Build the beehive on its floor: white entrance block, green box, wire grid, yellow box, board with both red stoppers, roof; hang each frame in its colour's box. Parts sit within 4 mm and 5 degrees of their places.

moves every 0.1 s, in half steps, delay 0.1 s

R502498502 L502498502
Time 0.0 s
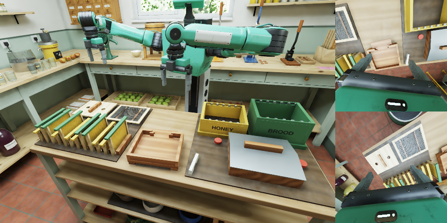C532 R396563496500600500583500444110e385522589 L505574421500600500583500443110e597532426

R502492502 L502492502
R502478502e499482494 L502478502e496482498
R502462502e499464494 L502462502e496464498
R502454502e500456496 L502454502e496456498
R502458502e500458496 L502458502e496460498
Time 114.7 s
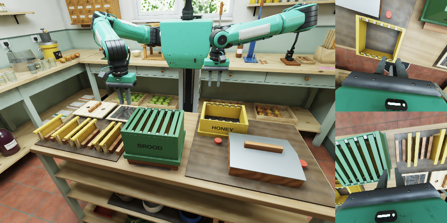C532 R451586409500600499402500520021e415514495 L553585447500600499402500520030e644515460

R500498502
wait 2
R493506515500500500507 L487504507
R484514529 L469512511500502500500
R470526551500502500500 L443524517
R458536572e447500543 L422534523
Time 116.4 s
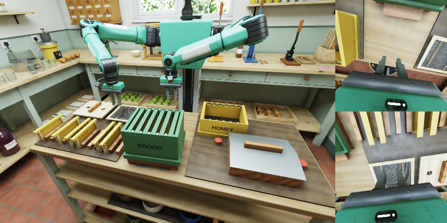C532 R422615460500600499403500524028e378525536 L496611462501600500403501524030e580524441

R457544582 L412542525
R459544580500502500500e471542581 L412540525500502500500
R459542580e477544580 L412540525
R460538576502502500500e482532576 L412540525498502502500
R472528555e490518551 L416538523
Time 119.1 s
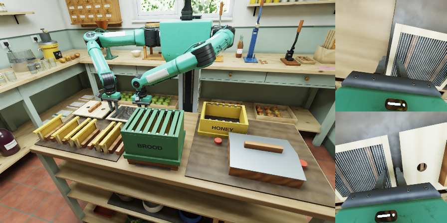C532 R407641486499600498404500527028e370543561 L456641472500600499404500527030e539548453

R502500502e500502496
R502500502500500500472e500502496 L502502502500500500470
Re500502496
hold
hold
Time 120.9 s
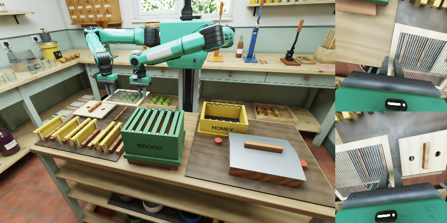C532 R410606480499600498404500527015e370533563 L460606467499600498404500527015e549528449

R541446436 L543446440
R542452432500498500500 L545452436500498500500
R544466428 L546468432500498500500
R548482424500498500500 L548484428500498500500
R550492422498498500500 L552492425500496498500
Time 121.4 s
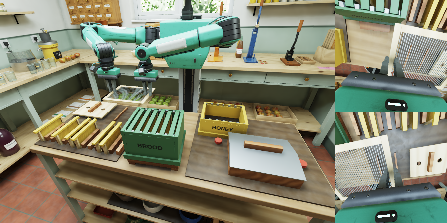C532 R422596461500600499403500525015e376527541 L472596448499600499403499526015e564523444

R550496422498498500500 L552496425
R550498422498498500500 L550498426
R550498422498498500500e549492414 L552498423500496500500
R550496422500496500500 L552496425
R550496422 L552496425
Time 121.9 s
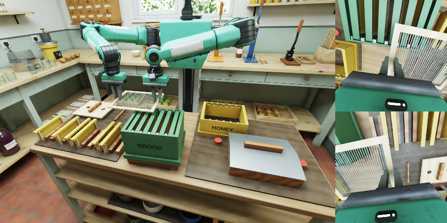C532 R435595438500600500403500523015e388525518 L486595426499600499403500524015e577525442

R550498422 L550498426500496500500
R548498422498498500500 L550496426
R548498424498498500500 L550496426
R548496422 L550496426500496500500
R548496424498496502500 L550496428
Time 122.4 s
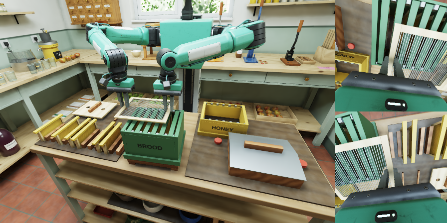C532 R449595416500600500402500521015e406527499 L499595405499600500402499522015e585527440

R544498430 L547496434
R532498449498498500500 L534498451500498498500
R519498468 L520496472
R507498487 L509496489
R502498498 L504496498
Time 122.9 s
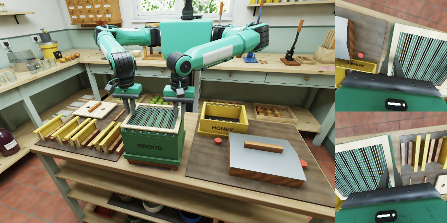C532 R457595403500600500402500520015e419529489 L507595393500600500402500521015e587529440

hold
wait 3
L500498504
R496498504 L498496504
hold
hold
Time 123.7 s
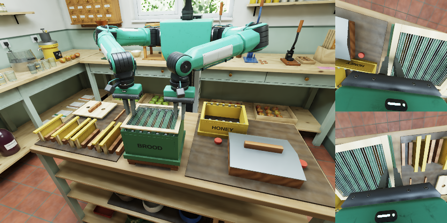C532 R456595403500600500402500520015e418529489 L507595393500600500402500521015e587529440

hold
hold
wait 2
R500506502 L502506502e492502501
R500514502 L502514502
R498514502 L502514502
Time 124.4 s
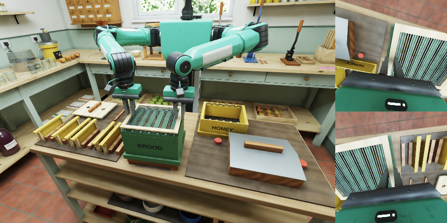C532 R457596403500600500402501520015e419530489 L507596393500600500402500521015e587529440

R498510502500500500500 L502510502
R500506504 L502504502
R500502504 L502502502
hold
hold
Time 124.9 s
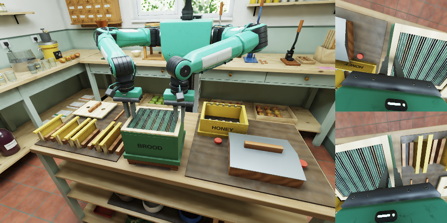C532 R456599403501600500402501520015e419531489 L507598393500600500402500521015e586530440

R500500502500498500511 L502500502498500500511
hold
L500500504500500500500
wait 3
R500490502 L500492504
R500476504 L502476504
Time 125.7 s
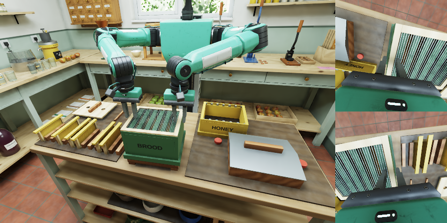C532 R456599403501600500402501519026e419531489 L507598393500600499402500521026e587529440

R491466507500502500500 L513458507
R475466512498504500500 L527444516
R455484518498504500504 L549456528500502500504
R434514524498504500500 L573486538
R426544524498504502500e458518530 L586514543502502500500
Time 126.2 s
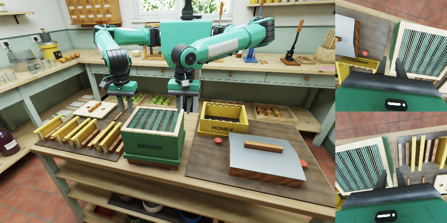C532 R449593405501600499402501522031e411529494 L515589397500600499402500522030e600524442

R428562524498504502500e462524527 L590524543
R432566522496504502500 L592530544500502500500
R436566521496504500500 L590530547500502500500
R447554518498504500500 L590530547502502500500
R465536513 L590530545502502500500
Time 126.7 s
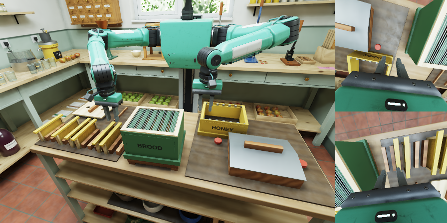C532 R429611411500600496403501526030e401536501 L540596409500600499403500523030e627526448

R483518507 L592530544e579512535
R494506504 L592530544500502500500
L590528545
R500498502500502500500 L590530547502502500500
L590530547
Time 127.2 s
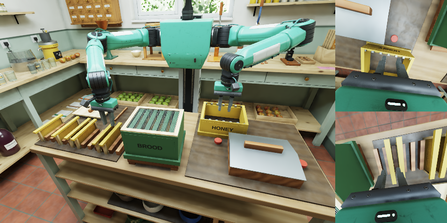C532 R426615412499600496404500526030e400537502 L565605420499600499403500525030e651531461

L590530545500502500500
L588528545500502500500
L586528545500502498500
L569522536500502498500e547512554
L546514524e525504534
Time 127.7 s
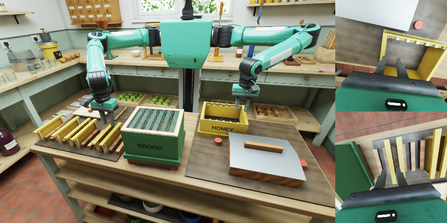C532 R426615412499600496404500527030e400537502 L590614432500600499404500527030e669537479

R498500502 L525508514
L511502507
hold
hold
hold
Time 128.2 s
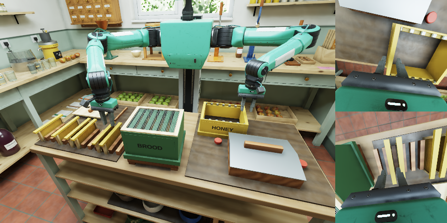C532 R426615412499600496404500527030e400538502 L595615435500600499404500527030e672537483

hold
hold
L498498500
hold
L498498502
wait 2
L498508502
L498522502
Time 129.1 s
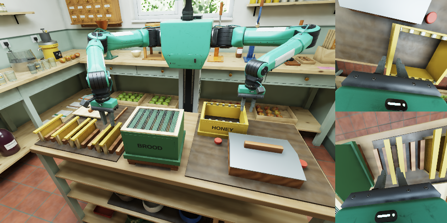C532 R426615412499600496404500527030e400538502 L595616434500600499404500527030e671537482

L498532502
L498536504
L498538504
L498538502
L500532502
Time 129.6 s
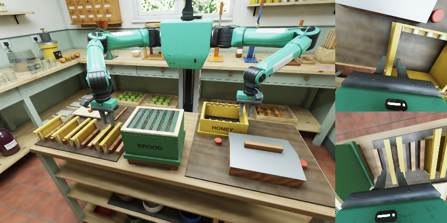C532 R426615412499600496404500527030e400538502 L594626435500600500404500527030e670540480

L500524502
L498512502
hold
hold
L500496502500500500470
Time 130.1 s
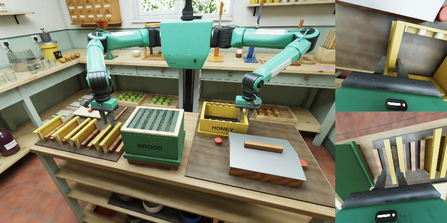C532 R426615412499600496404500527030e400538502 L594630434500600499404500527030e669541479

hold
hold
hold
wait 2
L500484502
L498464502
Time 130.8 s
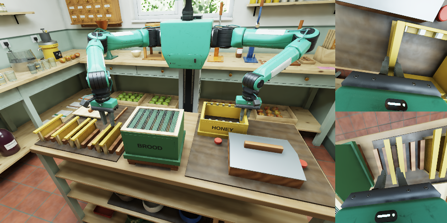C532 R426615412499600496404500527030e400538502 L595630434500600500404500527014e669541479

L494436502
L494410502e509476513
L488398499e505472508
L481398494e498474498
L473400488e487476485
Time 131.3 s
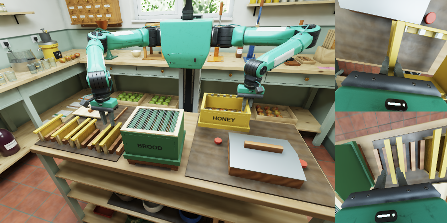C532 R426615412499600496404500527030e400538502 L593610434501600499404501527014e671535481

L465402485e478468476
L458406483e473466470
L456408484500498502500e467464467
L456420484e465466467
L456438484e463470467
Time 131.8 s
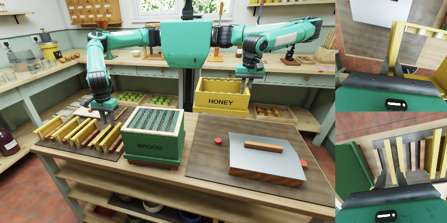C532 R426615412499600496404500527030e400538502 L583584429501600500404501526014e663526474

L444464475500498504500e452474458
L427486468
L415496463500498502500
L410496459
L408496460
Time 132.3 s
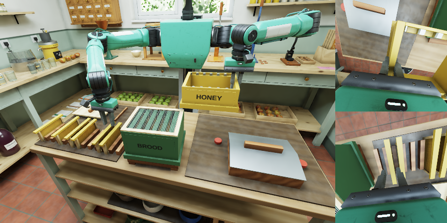C532 R426615412499600496404500527030e400538502 L565578420501600500403501524014e645520459

L408496460498498504500
L408496460e410490455
L408498460500498504500e404494458
L408496458e402500462
L408496458e403502468
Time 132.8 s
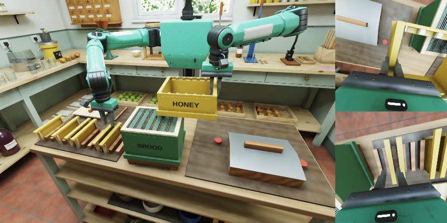C532 R426615412499600496404500527030e400537502 L539579408501600500403501522014e620517447

L410496459498498502500
L412498459
L412496459498498504500
L421496463
L444496473
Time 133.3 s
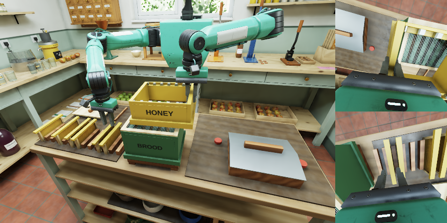C532 R425615412499600496404500527030e400537502 L514579396501600500402501520014e593519442

L469496485
L487496493
L498494498
L502494500500500504500
hold
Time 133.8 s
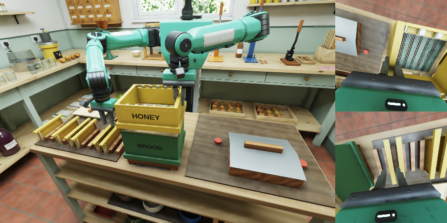C532 R425615412499600496404500527030e400537502 L507579392501600499402501521014e587520442

L500496504
L500496504500500504500
hold
L502504504502500506500
L502514504
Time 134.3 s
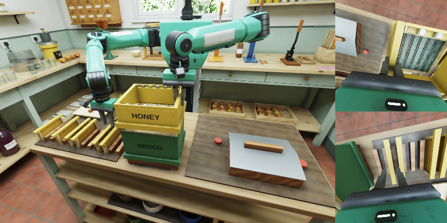C532 R425615412499600496404500527030e400537502 L507579392500600500402500521014e587520442

L504518502
L502518502500500504500
L502518504
L502516504
L500508502
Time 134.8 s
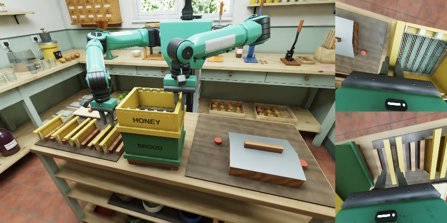C532 R425615412499600496404500527030e400537502 L507585393499600500402499521014e588524441

L500502502
L500500504498500502500
hold
hold
hold
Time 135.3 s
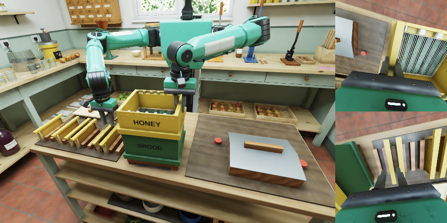C532 R425615412499600496404500527030e400537502 L507587393499600500402499521014e588524441

L502496502500500504500
hold
hold
L502496502500500502500
R502504502 L502498502500500500516
R502518502
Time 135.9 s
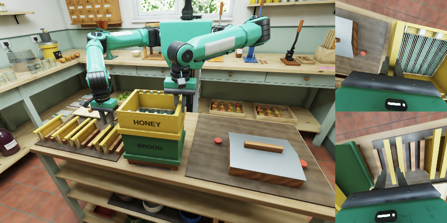C532 R425615412499600496404501527030e400538502 L507587393499600500402499521014e588524441

R500534502
R500546502 L502500502500500500500
R502548502498500502500
R502540504 L500498504
R500524502
